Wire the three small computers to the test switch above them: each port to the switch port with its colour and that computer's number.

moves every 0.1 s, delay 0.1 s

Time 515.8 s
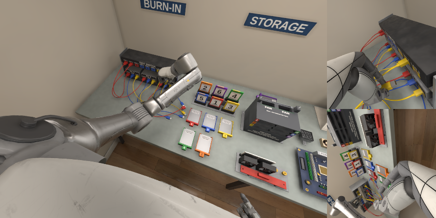C555 R566632252457468585522587544009t516533635i516568635m507547580r489544571e536592128 L501642402503599514594502467002t516463634i518438636m507451567r489453559e469615322 E522555

hold
hold
L502499507t504474490i504526489m500500501
L505499513500500499500t505473489i505528488
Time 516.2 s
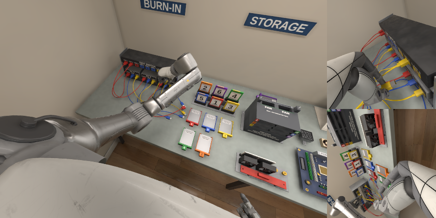C555 R566632252457468585522587544009t516533635i516568635m507547580r489544571e536592128 L500642403503599514594502467002t516463634i518438636m507451567r489453560e469615322 E522555

L506499515t505470487i505531485
L506499516t506465483i508536480
L505499515t507459479i509541476
L505498514501499500500t507455474i510545471
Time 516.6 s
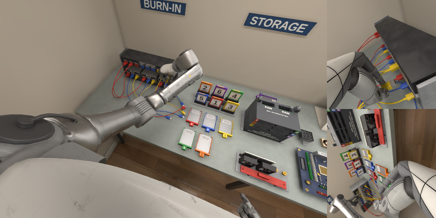C555 R565632252457468585522587544009t516533635i516568635m507547580r489544571e536592128 L503642410503599514594501467001t516462634i517438636m507451567r489453560e473610325 E522555

L504498511t507455474i510544471
L502499507t507456474i510545470
L502499505500500499500t507459476i511547470
L501499503t505467483i509543476m500500498r500500499
